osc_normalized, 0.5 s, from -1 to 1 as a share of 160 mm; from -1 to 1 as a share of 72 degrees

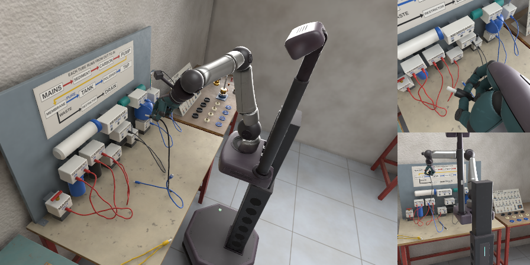R 406 356 572, 25 49 -84, 56 -78 -29, 0, tips 18 39 104, 19 60 106, 7 45 63, -10 43 56, -22 42 51. Base. Camera 44 1063 1161, 19 -76 -62, -93 -35 14

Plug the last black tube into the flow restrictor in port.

[0.021, -0.041, 0.294, 0.039, 0.022, -0.018, 1.00, 0.000, 0.000, 0.000, 0.000, 0.000, 0.000, 0.000, 0.000, 0.000, 0.000, 0.000, 0.000, 0.000, 0.000, 0.000, 0.000, 0.000, 0.000]
